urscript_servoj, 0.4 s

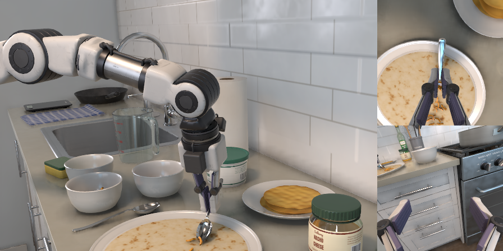R joints 108 39 113 113 -78 -3, 570 -316 923, 85 52 -9, 50 -85 -16, 96. L joints 106 0 34 -12 -71 89, 754 291 979, 2 20 -98, 100 -9 0, 5. Torso joints 678. Camera 997 -434 1313, -35 91 -23, 94 35 -5
servoj([1.8903, 0.6876, 1.9698, 1.9763, -1.3543, -0.0561]) # right
rq_move(0) # right
servoj([1.8508, 0.0009, 0.5982, -0.2118, -1.2396, 1.5529]) # left
rq_move(242) # left
set_torso([0.678])

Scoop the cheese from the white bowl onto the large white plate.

servoj([1.8901, 0.6887, 1.9694, 1.9750, -1.3543, -0.0558]) # right
servoj([1.8675, -0.0127, 0.6120, -0.2897, -1.2436, 1.5898]) # left
rq_move(255) # left
